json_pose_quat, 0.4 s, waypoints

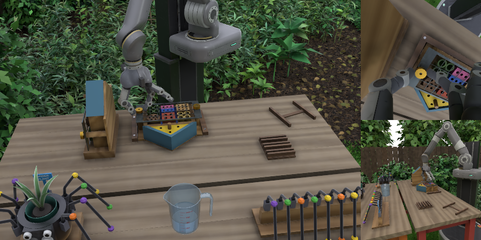R 174 -438 107, 0 0 -100, 17 99 0, 28, tips 0 -27 176, 30 120 161, 0 24 178, -30 124 157. Base. Camera 1219 -1091 863, -64 53 -56, 65 76 -4
{"arm": {"position": [0.174, -0.438, 0.107], "rotation": [0.001, -0.085, -0.996, 0.000], "gripper": 0.028, "thumb": [0.000, -0.027, 0.176], "index": [0.030, 0.120, 0.161], "middle": [0.000, 0.024, 0.178], "ring": [-0.030, 0.124, 0.157]}, "base": [0.000, 0.000, 0.000]}

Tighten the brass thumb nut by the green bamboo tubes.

{"arm": {"position": [0.173, -0.437, 0.107], "rotation": [0.000, -0.104, -0.995, 0.000], "gripper": 0.008, "thumb": [0.000, -0.017, 0.173], "index": [0.030, 0.119, 0.161], "middle": [0.000, 0.008, 0.173], "ring": [-0.030, 0.119, 0.161]}}
